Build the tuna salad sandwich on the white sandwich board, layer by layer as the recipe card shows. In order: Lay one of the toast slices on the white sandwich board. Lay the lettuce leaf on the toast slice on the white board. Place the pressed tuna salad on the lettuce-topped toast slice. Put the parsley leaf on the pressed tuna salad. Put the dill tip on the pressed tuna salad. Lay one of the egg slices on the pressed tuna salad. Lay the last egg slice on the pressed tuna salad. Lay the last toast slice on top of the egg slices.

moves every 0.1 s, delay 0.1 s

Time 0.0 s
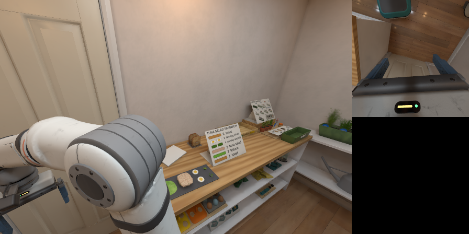C521 R394605310500600500433500426110e482527283

hold
B500500498
B499500493
B498500485
B497500475
B495500466
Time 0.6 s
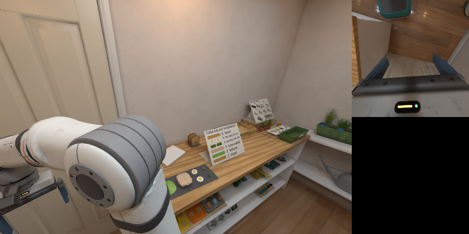C521 R394605310500600500433500426110e481528283

R500500501 B494500456
B493500447
R501500501 B492499437
B490499430
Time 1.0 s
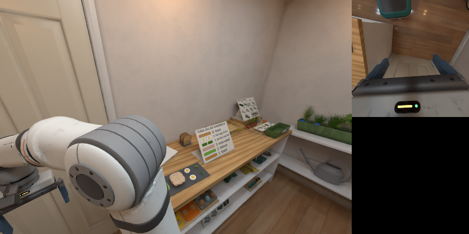C521 R394605310500600500433500426110e482527283

B490499421
R500500501 B490498412
B489499404
B488499394
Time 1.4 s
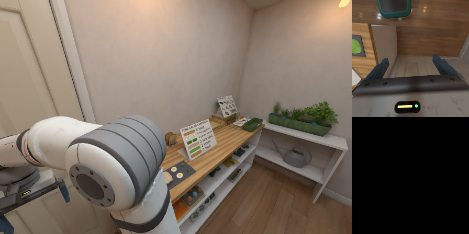C521 R394605310500600500433500426110e482527283

B487498388
R500500500500501500500 B488497382
R500500503 B486498375
B485498369
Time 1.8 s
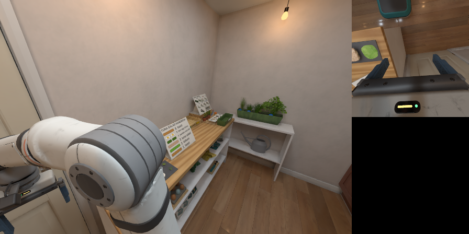C521 R394606310500600500432500427110e481528282

R501499498 B487495370
B487495368
B483499366
B484496368
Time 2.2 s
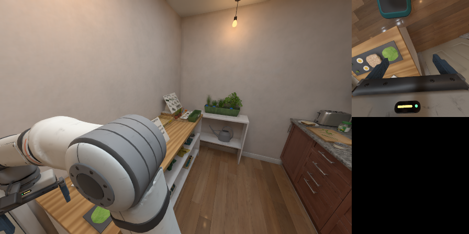C521 R395606310500600500432500427110e482528281

B487490374
B486493368
B486494363
B491488374
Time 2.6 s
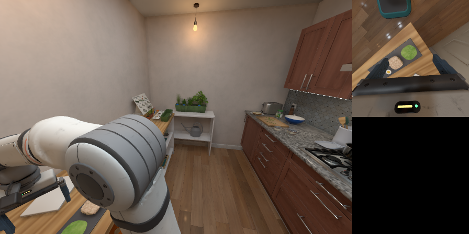C520 R395605311500600500432500427110e481527284

B491490383
B487495389
B490490398
B490487403
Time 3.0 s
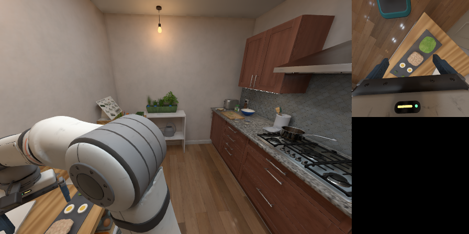C520 R395605311500600501432500427110e481527286

B487490403
R500499491 B488488405
B492484418
B491486423
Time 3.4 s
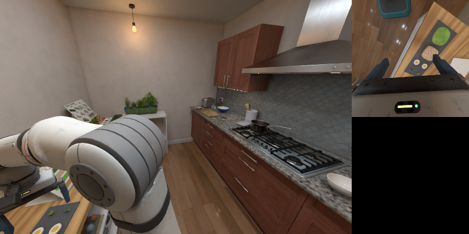C520 R394605310500600501432500427110e481527284

B491487428
B493484441
R500500504 B494483453
R499500500500499500500 B494484460
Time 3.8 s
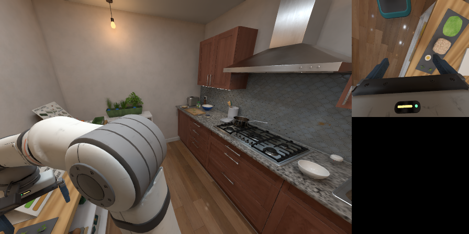C520 R394605310500600500432500427110e482527284

B496483470
B498482480
B503482484
R499501499 B510482486
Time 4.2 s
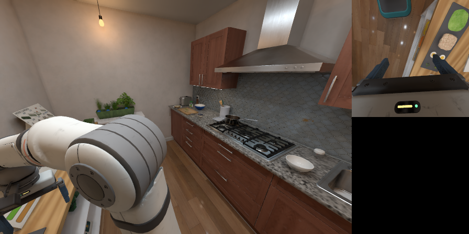C521 R394605310500600500433500426110e482527283

R499501501 B518483491
R499501501 B525484494
B532484491
R499500500 B538484485
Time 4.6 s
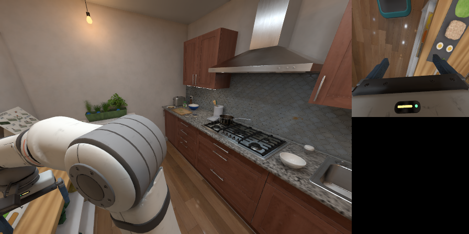C520 R394605310500600500433500426110e483527282

B542485481
B544485478
B546485475
R501500501 B547485474
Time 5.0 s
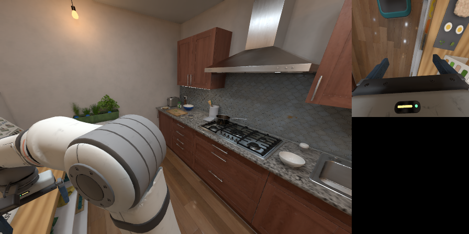C520 R394605310500600500433500426110e483527281

B547485473
R500500500 B545485475
B541484477
B535484480
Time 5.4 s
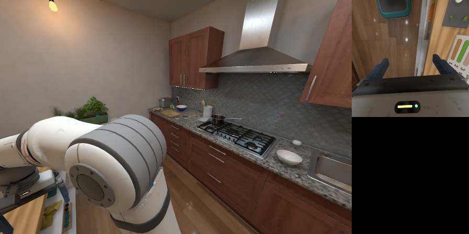C521 R394605310500600500433500426110e484527281

B530483486
R500499498 B524483492
R501500499 B518482498
B511482504
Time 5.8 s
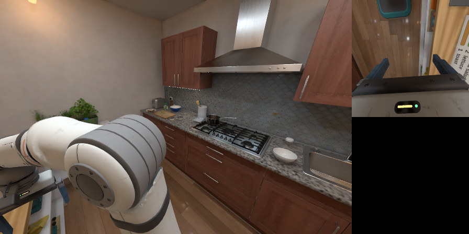C521 R394605310500600500433500426110e482528283

hold
hold
hold
R499500501
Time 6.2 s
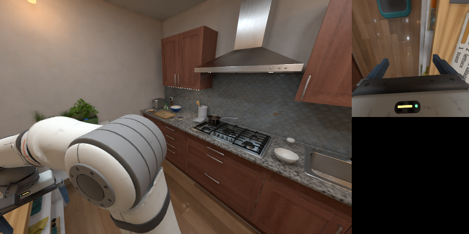C521 R394605310500600500433500426110e482527283

hold
hold
hold
hold
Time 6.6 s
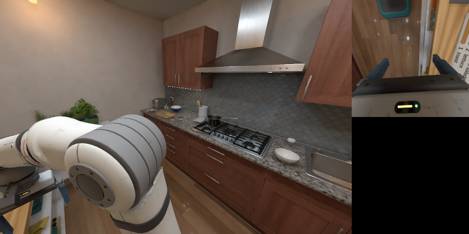C521 R394605310500600500433500426110e482527283

hold
hold
B500500501
B501500504
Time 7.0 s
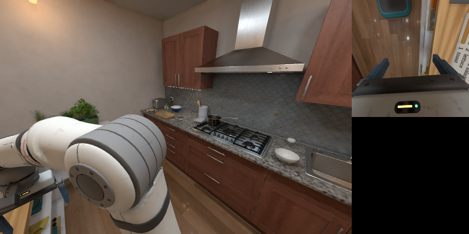C521 R394605310500600500433500426110e482527283

B501500510
B501500520
B502500530
R500500499 B504501539
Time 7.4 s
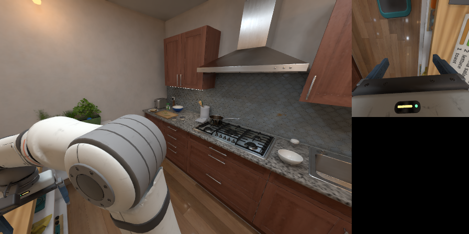C521 R394605310500600500433500426110e482527283

B505501549
R499500499 B506501559
B507502568
B509503578
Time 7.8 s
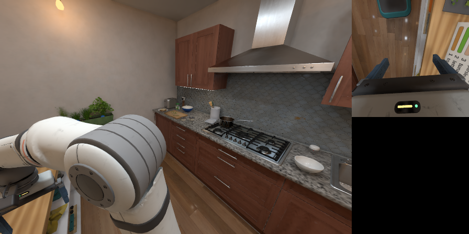C521 R394605309500600500433500426110e482528283

B510503587
B511504595
R500500499 B510505599
B511506603
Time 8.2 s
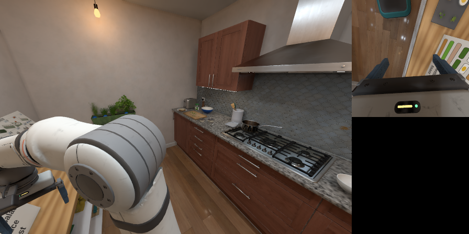C521 R394605309500600500433500426110e482528283

B512508606
B513509605
B511508605
B511509606
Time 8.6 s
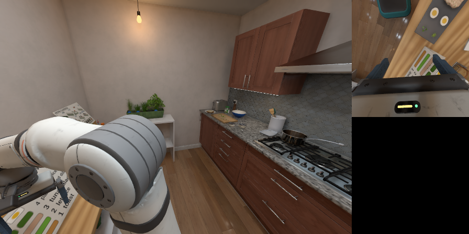C521 R395606309500600500433500426110e484527283

B515515596
B515514591
B510508585
B514513585
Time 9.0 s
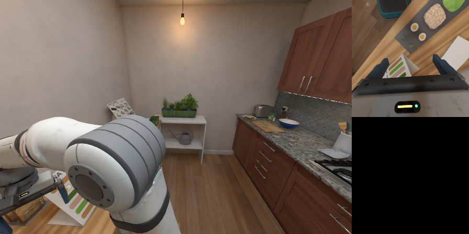C521 R395607309501600500433501426110e485527283

B515518578
R489506499 B511512572
B510511577
B513517569
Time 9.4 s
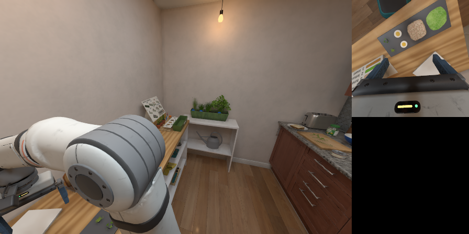C521 R394605309500600500433500426110e481528283

B510516567
B506512564
B507515564
B507519554
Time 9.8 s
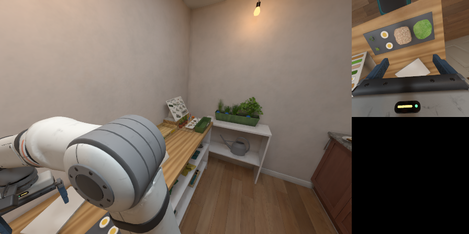C521 R393604309499600500433499426110e479528283

B505516550
B504516550
R504497500 B505520539
B501519532
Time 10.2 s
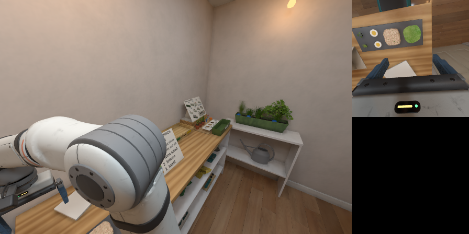C521 R394605309499600500433500426110e481528283

B499519527
B499520525
B499521520
R497502501 B498520514
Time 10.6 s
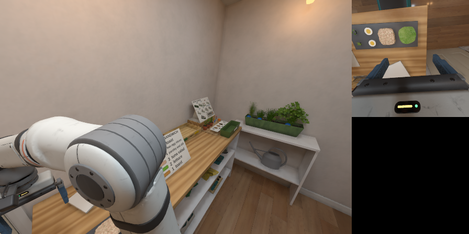C521 R394605309500600500433500426110e482527283

hold
hold
hold
hold
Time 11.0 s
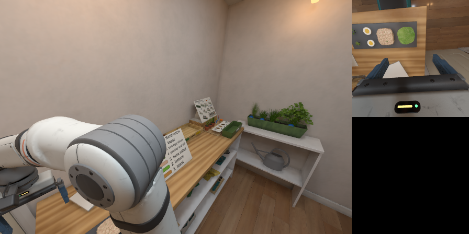C521 R394605310500600500433500426110e482527283

hold
R501502509501504499460 B500500500
R502505519503508498460
R503509533505513497460
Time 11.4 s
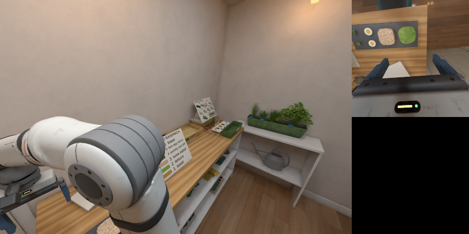C521 R394606312501600501430501429107e481528284

R505512545506518496460
R506514554508521495460
R507515558509523494460
R507515559510523495460
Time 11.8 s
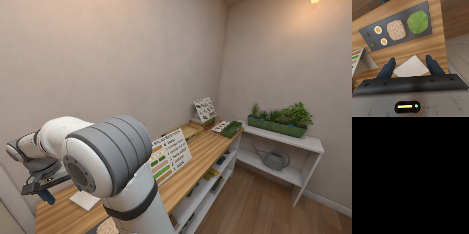C521 R397611332509599510413513451071e475529288

R507515560510523496465
R506515560511522496500
R506516560511521497500
R506516560512521497500
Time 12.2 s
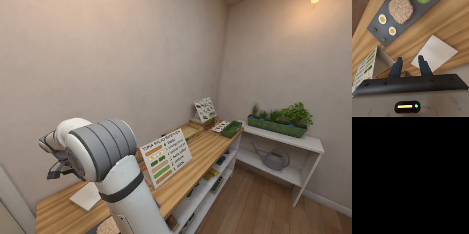C521 R400618358520596519404523486035e465534298

R507515561513520498500
R506515560513519499500
R506514560513519499500
R506514560514519499500
